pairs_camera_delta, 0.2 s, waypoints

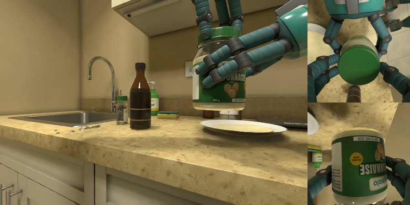R 115 -44 255, -68 40 62, -67 1 -74, 74, tips 0 -45 145, 12 46 147, -12 46 147. L 113 -117 256, 0 100 1, -76 1 -65, 62, tips 0 41 145, 12 -38 147, -12 -39 146. Camera 87, 0 -100 -1

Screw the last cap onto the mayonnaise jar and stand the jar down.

R: position x=-1 y=-1 z=-1 rotation rx=+0.0 ry=-0.7 rz=+0.0 grip=-14 thumb thumb_x=+0 thumb_y=+5 thumb_z=+0 index index_x=+0 index_y=-5 index_z=+0 middle middle_x=+0 middle_y=-5 middle_z=+0 | L: position x=-3 y=-1 z=+1 rotation rx=-0.1 ry=+0.6 rz=+0.2 grip=-15 thumb thumb_x=+0 thumb_y=-31 thumb_z=-8 index index_x=+0 index_y=+25 index_z=-5 middle middle_x=+0 middle_y=+26 middle_z=-5
